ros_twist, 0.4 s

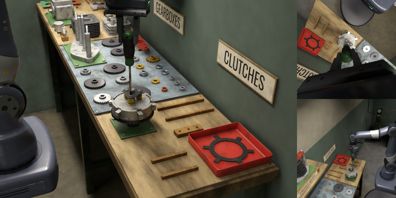R 426 76 311, -1 0 -100, -81 59 1, 31. Base. Camera 83 -880 715, 33 79 -51, 92 -39 0

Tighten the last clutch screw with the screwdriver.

twist: {linear: {x: 0.004, y: -0.006, z: 0.015}, angular: {x: 0.00, y: 0.00, z: 1.36}}
gripper: {position: 0.021}
cmd_vel: {linear: {x: 0.000, y: 0.000}, angular: {z: 0.000}}
